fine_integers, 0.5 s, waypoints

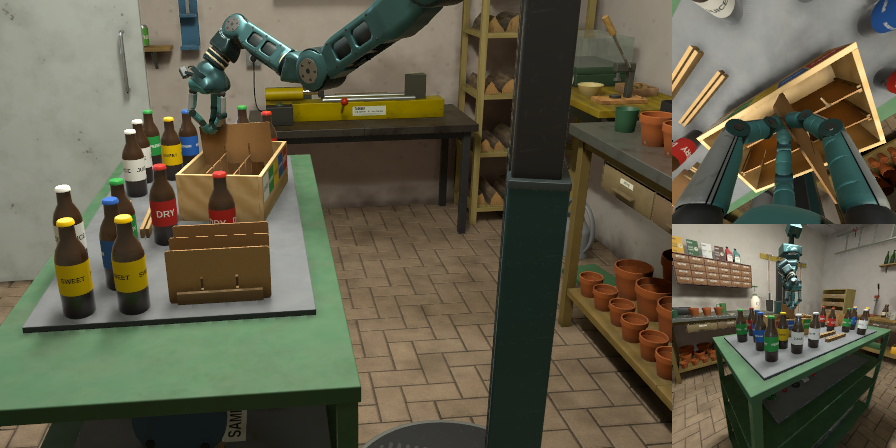R 642 -212 1045, 9 -2 -100, -81 -59 -6, 0, tips 0 -6 150, 9 5 151, -5 3 151. Base. Camera -36 1320 1422, 22 -91 -36, -97 -23 -1
64207,-21184,104539,-27761,14183,-1486,0,0,-594,15019,875,505,15120,-530,306,15076,0,0,0

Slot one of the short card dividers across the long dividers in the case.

63643,-21246,104867,-27223,13930,-2512,3480,0,1903,13286,-2534,-1500,12171,2574,-1496,12162,0,0,-1
